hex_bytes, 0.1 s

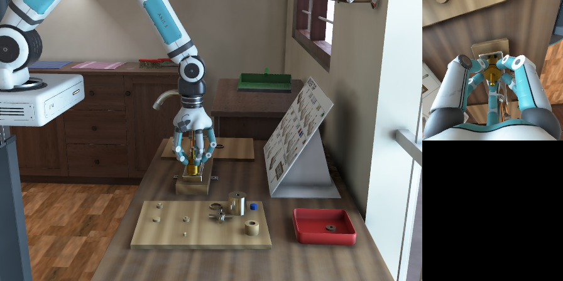R -50 459 1303, 0 100 0, -38 0 92, 36, tips 0 -26 146, 25 -8 146, 16 21 146, -15 21 146, -25 -8 146. Base. Camera 1352, 0 30 95, 100 0 0

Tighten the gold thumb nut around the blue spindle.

7FB8097FF7FF803580C3C800800800800800800800800800800800800800800800800800800
